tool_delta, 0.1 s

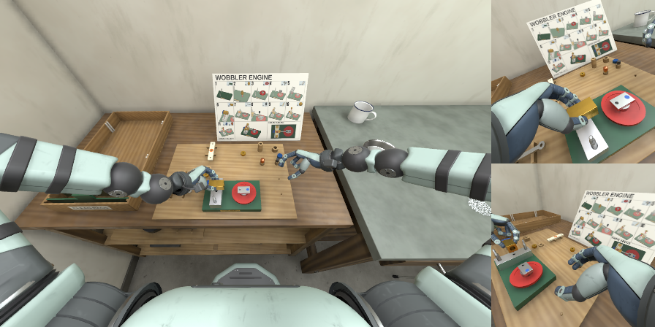R 138 456 316, -67 70 -26, -36 0 93, 44, tips 12 11 104, 20 68 105, 5 68 105, -8 34 55. L -107 484 281, 52 85 0, 2 -2 -100, 20, tips 13 -23 105, 21 -54 105, 6 -55 105, -8 -36 46. Base. Head 0 53. Camera 596, 0 80 60, 100 0 0

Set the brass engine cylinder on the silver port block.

R500500500500500500499t500499500i500500500m500501500r500500500 L497501503500500500485t503478492i497511496m499511496r500500500 B500500500
